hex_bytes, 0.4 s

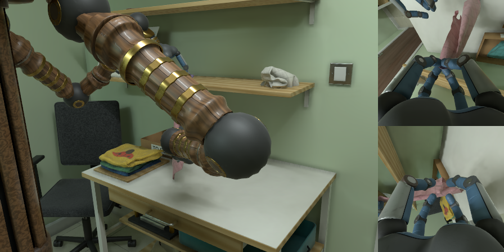R 6 405 1132, 21 38 90, -75 66 -10, 44, tips 0 -32 179, 32 0 179, 0 32 179, -32 0 179. L -37 198 1264, 54 84 0, -84 54 5, 1, tips 0 11 175, 10 1 174, -2 -10 175, -12 0 175. Base. Camera 617, -1 28 96, 100 4 0

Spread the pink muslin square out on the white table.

72A8E28BA8167E480EC5C800800800800800800800800800800800800800800800800800800FFF800800800800800800800800800800800800800800800
